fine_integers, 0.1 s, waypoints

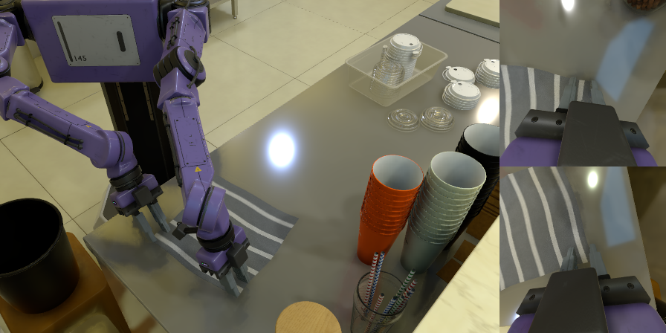R 593 189 29, 40 39 -83, 70 -72 0, 27. L 721 368 26, 18 25 -95, 81 -58 0, 26. Camera 1172 397 816, -70 0 -71, 1 100 -1
59263,18887,2890,-26027,-10560,-7996,2701,72075,36791,2642,-26403,-13508,-4169,2601

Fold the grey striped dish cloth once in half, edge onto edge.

59184,18897,1567,-26075,-10455,-8032,2000,72096,36801,1415,-26514,-13454,-4110,2001
